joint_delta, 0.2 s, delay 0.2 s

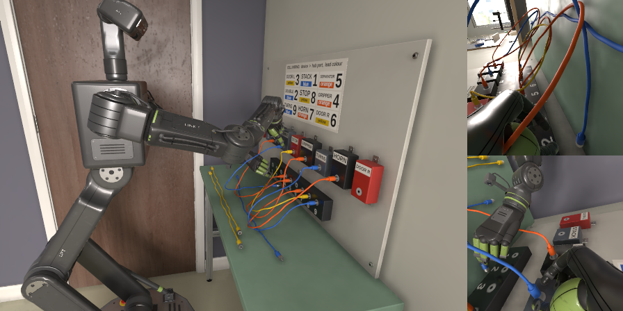R joints 73 2 -57 64 62 -61 -52, 629 102 235, 55 2 -84, -2 100 1, 11, tips 15 28 124, 16 65 125, 6 43 74, -10 41 66, -22 39 60. L joints 45 43 -61 76 122 -28 -136, 615 167 65, 82 -20 -53, 20 98 -6, 9, tips 15 -29 124, 15 -63 124, 6 -44 74, -10 -40 66, -21 -39 60. Torso joints 446. Base. Camera 176 -890 497, 23 93 -29, 97 -24 2

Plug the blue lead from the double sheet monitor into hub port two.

R500498499493502497498499t500499500i500500500m500500500l501500499 L557471443420497444600503t500501501i500497501m500500501r500500500l500500499 B500500500
